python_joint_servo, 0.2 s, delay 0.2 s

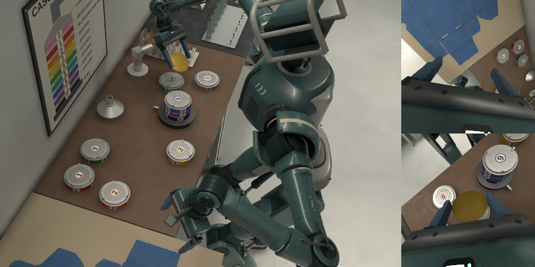R joints 102 70 -115 91 -52 95 -119, 363 -343 898, -44 42 -79, 69 72 0, 78. L joints 121 105 -95 123 -86 93 -132, 335 447 1014, 36 -8 -93, 45 -86 25, 110. Torso joints 336. Base. Camera 344 1127 2141, -4 -67 -74, -100 -3 9
right.servo_j([1.785, 1.215, -2.003, 1.590, -0.913, 1.653, -2.076])
right.gripper.move(0.078)
left.servo_j([2.109, 1.839, -1.658, 2.140, -1.494, 1.630, -2.300])
left.gripper.move(0.110)
torso.move(0.336)
base.move(0.000, 0.000, 0.000)

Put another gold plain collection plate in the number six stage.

right.servo_j([1.653, 1.150, -1.979, 1.503, -0.654, 1.638, -2.047])
right.gripper.move(0.073)
left.servo_j([2.108, 1.840, -1.660, 2.140, -1.496, 1.628, -2.301])
